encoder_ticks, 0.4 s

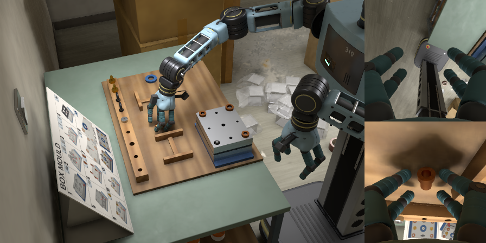R joints 79 29 -87 60 -105 66 114, 662 -198 34, 31 5 -95, -17 99 -1, 37, tips 19 -27 131, 19 27 131, -19 26 131, -19 -26 131. L joints 110 66 -89 111 -75 105 -20, 421 279 246, -1 0 -100, 39 -92 0, 61, tips 19 39 131, 19 -39 131, -19 -38 131, -19 38 131. Torso joints 727. Base. Camera 875 857 1037, -20 -70 -68, -95 31 -4
2942,2375,1057,2731,852,2797,3341,37,19,-27,131,19,27,131,-19,26,131,-19,-26,131,3302,2798,1033,3312,1198,3241,1821,61,19,39,131,19,-39,131,-19,-38,131,-19,38,131,727,0,0,2048

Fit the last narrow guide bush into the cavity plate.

2894,2539,1035,3012,602,2606,3589,37,19,-27,130,19,27,131,-19,26,131,-19,-26,131,3302,2797,1033,3311,1197,3241,1821,61,19,39,131,19,-39,131,-19,-38,131,-19,38,131,727,0,0,2048
